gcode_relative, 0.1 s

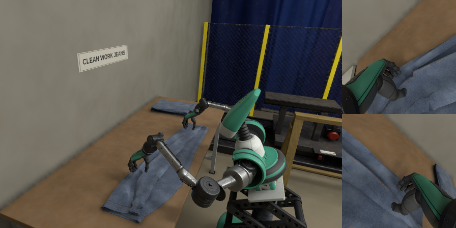R 544 -267 869, -9 1 -100, 99 -6 -9, 44, tips 14 17 124, 21 76 126, 4 76 125, -13 77 122, -28 79 109. L 638 329 877, -8 0 -100, -100 2 8, 44, tips 15 -18 124, 21 -76 125, 4 -76 125, -13 -77 122, -27 -79 110. Base. Camera 166 1230 1620, 31 -87 -39, -94 -35 4

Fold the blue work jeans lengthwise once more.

T1 G91 G1 X0.8 Y2.7 Z-3.0 A0.0 B0.0 C0.0 S44.2
T2 G91 G1 X-0.9 Y-0.5 Z-3.0 A0.0 B0.0 C0.0 S43.7
